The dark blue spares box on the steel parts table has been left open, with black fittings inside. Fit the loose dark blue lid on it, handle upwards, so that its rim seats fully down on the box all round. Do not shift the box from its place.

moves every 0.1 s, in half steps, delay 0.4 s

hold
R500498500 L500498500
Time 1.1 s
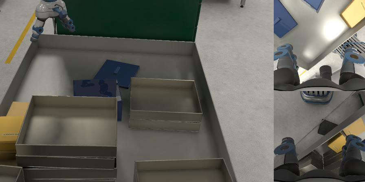C535 R376643448500600500570500571115t500428616i515570617m485570617e314541446 L436640534500600500430500429115t500572616i515429617m485429617e378534542

hold
Re494506501 Le493506503
Re489512502 Le489512506
Re487514501 Le487516505
R500496502e487514501 Le486516507
Re487518503 Le484518507
R500498500e485522503 Le482522506
Re485524503 Le482526508
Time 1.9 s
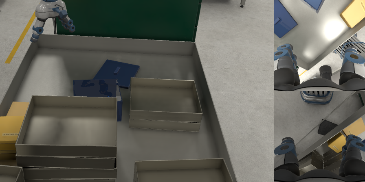C535 R376643448500600500570500571115t500428616i515570617m485570617e313543446 L436640534500600500430500429115t500572616i515429617m485429617e377536542

Re483526502 Le481528510
Re483528502 Le481528510
Re485528505 Le482530508
Re485528505 Le484530509
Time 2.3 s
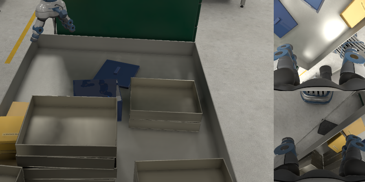C535 R376643448500600500570500571115t500428616i515570617m485570617e311547447 L436640534500600500430500429115t500572616i515429617m485429617e374540543

Re487530503 Le484530509
Re487530503 Le486532509
Re489530504 Le486532507
R500500500e489528504 Le489530506
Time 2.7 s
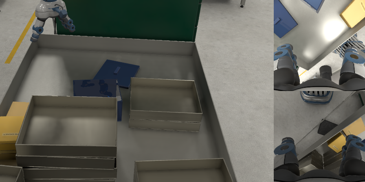C535 R376643448500600500570500571115t500428616i515570617m485570617e307553448 L436639534500600500430500429115t500572616i515429617m485429617e370546546

Re491524504 Le490526506
Re493520503 Le493522505
Re496516501 Le495516503
R500502500e496512501 L500502500e496512501
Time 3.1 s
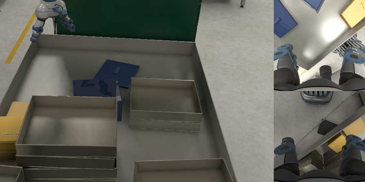C535 R376643448500600500570500571115t500428616i515570617m485570617e304559449 L436639534500600500430500429115t500572616i515429617m485429617e367553548

Re498508502 Le498508502
hold
L500500502
hold
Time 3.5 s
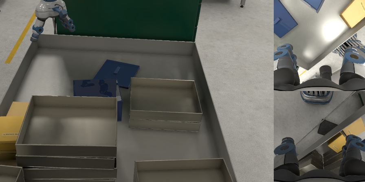C535 R376643448500600500570500571115t500428616i515570617m485570617e302564449 L436639534500600500430500429115t500572616i515429617m485429617e365558549

hold
hold
hold
hold
hold
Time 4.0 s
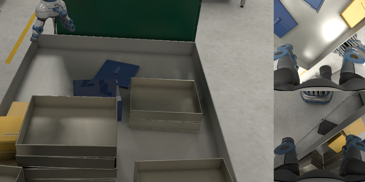C535 R376643448500600500570500571115t500428616i515570617m485570617e302565449 L436639534500600500430500429115t500572616i515429617m485429617e365559549

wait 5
L507502504500504500500t500499500i500502500m500502500
L516508510502508500500t500492500i500508500m500508500
L531514519504516501500t500488500i500512500m500512500
L546520526506522501500t500489500i500511500m500511500
L562526534508528500500t500490499i500510499m500510499
L572532538511532498500t500489500i500511500m500511500
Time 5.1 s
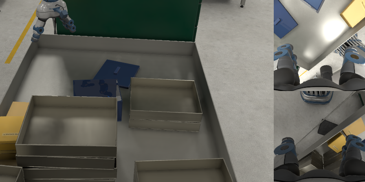C535 R376643448500600500570500571115t500428616i515570617m485570617e302565449 L437640534500600500428500430115t500571616i515431618m485431618e365560549

L575534541511534498500t500489499i500511499m500511499
L575532541511534498500t500489497i500512497m500512497
L575532541509534498500t500488495i500512495m500512495
L575534543509534496500t500487493i500513493m500513493
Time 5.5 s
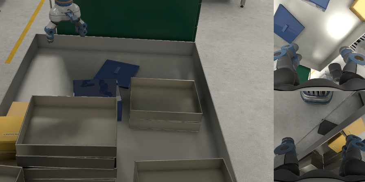C535 R376643448500600500570500571115t500428616i515570617m485570617e302565449 L449645541500600505417503445090t500557616i515444617m485444617e374565545

L575536543509536496500t500487494i500512494m500512494
L573538540509536496500t500488496i500512496m500512496
L572542538510534494500t500489498i500511498m500511498
L570548538510534492500t500497498i500503499m500503499
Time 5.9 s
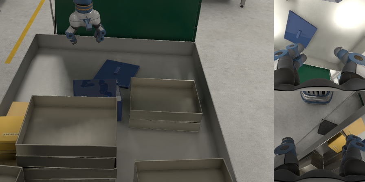C535 R376643448500600500570500571115t500428616i515570617m485570617e302565449 L466653550503599512405507468063t500544613i515458614m485458614e387578542

L562556534508534493500t500493497i500506498m500506498
L553564530508534493500t500497500i500503500m500503500
L539566521506532491500t500495498i500504499m500504499
L522564513506528493500t500500501i500501501m500501501
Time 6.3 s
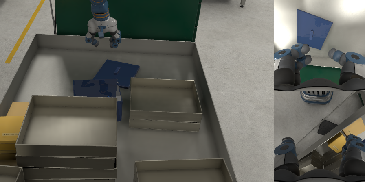C535 R376643448500600500570500571115t500428616i515570617m485570617e302565449 L482662558510598517401511495036t500530608i515471609m485471609e398595544

L509554504505520495500t500497499i500502499m500502499
L504544501503512497500t500494497i500505498m500505498
L500528500t500501501i500500501m500500501
L500516500500502498500
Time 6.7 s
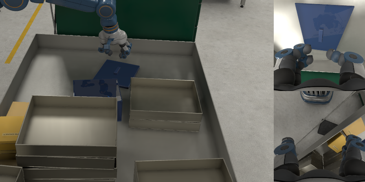C535 R376643448500600500570500571115t500428616i515570617m485570617e302565449 L492676564519596519403516520029t500526606i515475609m485475609e404613547

L500506500
L500502500
Li500499500m500499500
hold
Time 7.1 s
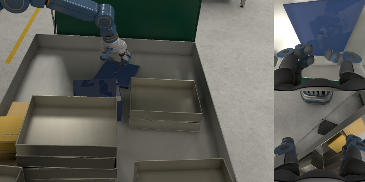C535 R376643448500600500570500571115t500428616i515570617m485570617e302565449 L492685564523596519406517528025t500524606i515477608m485477608e405615548

L498500500
L498512498
L500524498
L502534498
L500534498
L500526500
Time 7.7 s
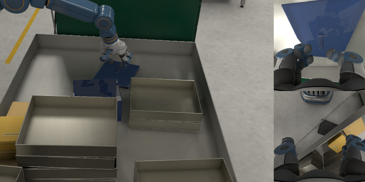C535 R376643448500600500570500571115t500428616i515570617m485570617e302565449 L492685564523595519406517529029t500527608i515475609m485475609e405615547

L500516502
L500512500
Lt500501502
L500510500
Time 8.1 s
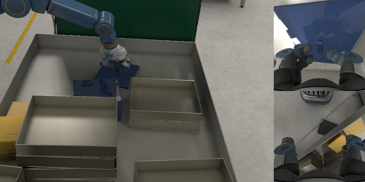C535 R376643448500600500570500571115t500428616i515570617m485570617e302565449 L493692564523595519406517529029t500527608i515475609m485475609e406619547

Lt500502503
Lt500500502i500503500m500503500
L500508500t500497502i500505500m500505500
L500506500t500497501i500505500m500505500
L502506500498500500500t500497501i500505500m500505500
Lt500497501i500505500m500505500
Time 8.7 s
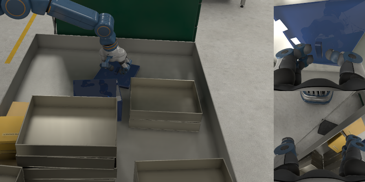C535 R376643448500600500570500571115t500428616i515570617m485570617e302565449 L492693564523595519406517529027t500525606i515475609m485475609e406620547

Lt500497501i500501500m500505500
Lt500497501m500505499
Lt500496501m500506500
Lt500496501m500501500
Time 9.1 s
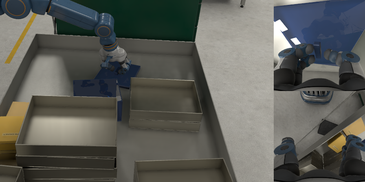C535 R376643448500600500570500571115t500428616i515570617m485570617e302565449 L492693564523596519406517529019t500521607i515479610m485479610e406620547

Lt500496501
Lt500501500i500502499m500502499
Lt500500498i500503498m500505497
hold
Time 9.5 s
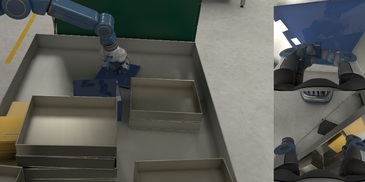C535 R376643448500600500570500571115t500428616i515570617m485570617e302565449 L493693564523595518406518529012t500516607i515480610m485484610e406620547

Lt500499499i500502499m500504498
hold
L498502500
L498498500
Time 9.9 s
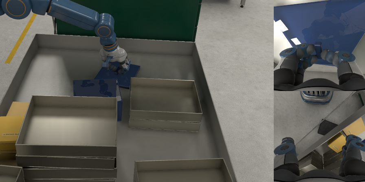C535 R376643448500600500570500571115t500428616i515570617m485570617e302565449 L493693564523595518406518529010t500515607i515481609m485485610e406620547

L498494502
L498484502
L500472500
L500464500t500497498i500502499
L500464500m500504498
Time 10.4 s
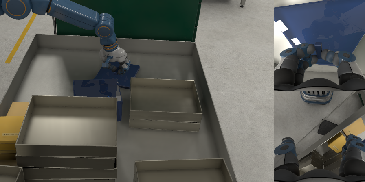C535 R376643448500600500570500571115t500428616i515570617m485570617e302565449 L493693564523596518406517529009t500515607i515482609m484485609e406620547

L500470500t500496498i500503499
L500480500t500496498m500505497
L500488500i500504498
hold
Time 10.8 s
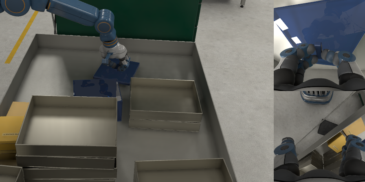C535 R376643448500600500570500571115t500428616i515570617m485570617e302565449 L492688564523596518406517529009t500515607i515482609m485485610e405617547

hold
hold
L500494502
L500486500
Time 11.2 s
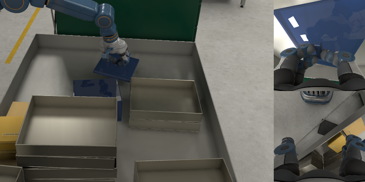C535 R376643448500600500570500571115t500428616i515570617m485570617e302565449 L493684564523596518406517529008t500514606i515482609m484486610e405614547

L500474500500502500500
L498462500500504500500
L497450497500510500500
L498440491500518498500
L491444474498528498500
